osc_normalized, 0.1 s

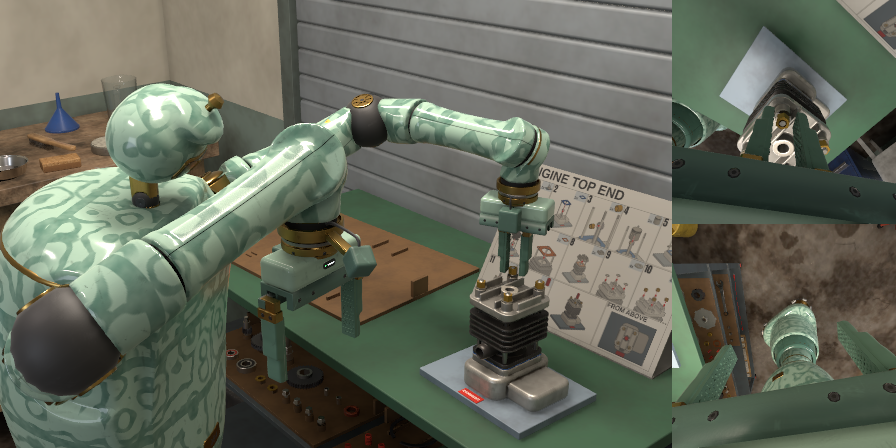R 400 -231 345, 0 0 -100, -44 -90 0, 110. L 584 316 208, 0 0 -100, 97 -26 0, 22. Base. Camera 647 -1035 833, -24 89 -38, 97 25 -3

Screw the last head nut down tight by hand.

[0.000, 0.000, 0.000, 0.000, 0.000, 0.000, -1.00, 0.000, 0.000, 0.000, 0.000, 0.000, -0.164, 0.60, 0.000, 0.000, 0.000]
